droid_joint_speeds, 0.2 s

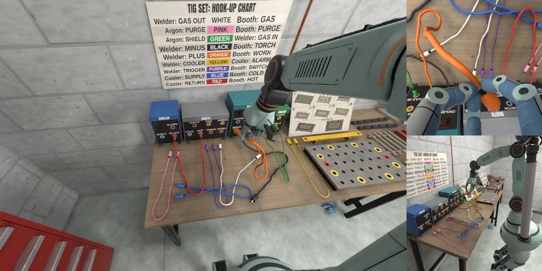R joints 6 -4 112 9 56 -73, 408 -13 291, 17 10 -98, 45 87 17, 2, tips 0 -2 146, 14 11 146, -7 3 142. Torso joints 283. Base. Head -8 46. Camera 52 199 685, 69 -10 -72, -14 -99 0

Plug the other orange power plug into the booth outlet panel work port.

[0.30, -0.04, -0.25, -0.13, 0.17, 0.97, 0.86, 0.000, 0.000, 0.000, 0.000, 0.000, 0.000, 0.000, 0.000, 0.000, 0.000, 0.000, 0.000, 0.00, 0.00, 0.00]
